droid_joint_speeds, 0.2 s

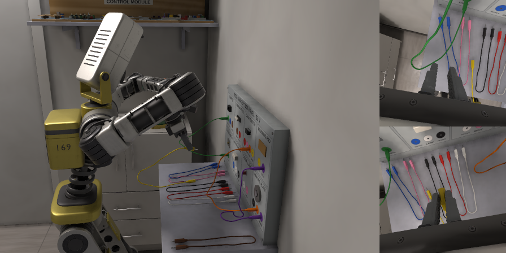R joints 124 11 -105 119 -90 78 -67, 370 -1 194, 45 -6 -89, -12 -99 0, 11. L joints 101 60 -88 129 86 -87 63, 394 197 182, 32 -4 -95, -13 -99 0, 20. Torso joints 420. Base. Camera 91 -1164 685, 22 92 -32, 97 -23 1

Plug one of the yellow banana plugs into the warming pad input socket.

[-0.38, 0.40, -0.45, 0.26, -0.49, -0.30, -0.04, 1.00, 0.00, 0.00, 0.00, 0.00, 0.00, 0.00, 0.00, 0.82, 0.000, 0.000, 0.000, 0.00]
